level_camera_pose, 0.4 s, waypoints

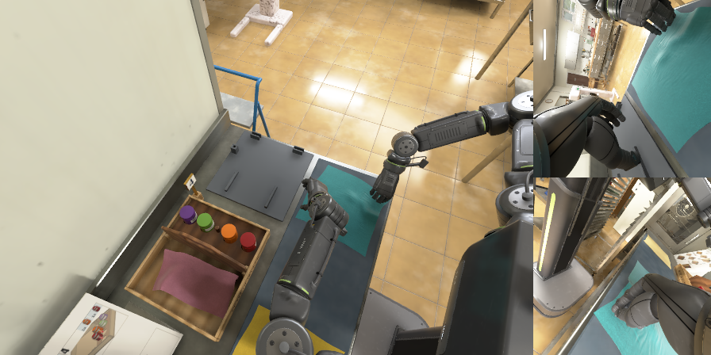R 359 839 425, -1 100 0, -42 0 -91, 0, tips 12 41 102, 19 43 106, 4 41 106, -11 38 102, -23 40 92. L 97 746 384, -44 87 23, -43 3 -90, 50, tips 13 -8 104, 18 -70 105, 3 -71 105, -11 -71 102, -23 -73 92. Base. Camera 857, -3 85 52, 100 3 0
R590710356499600500458500409000t500500500i500500500m500500500r500500500l500500500 L524686346456587523457503410050t500500500i500500500m500500500r500500500l500500500 B500500500

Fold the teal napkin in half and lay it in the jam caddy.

R590710359499600501457500410000t502512494i497491496m500494497 L524687346455586524457503410049t500499500i500501500m500501500r500501500l499501500
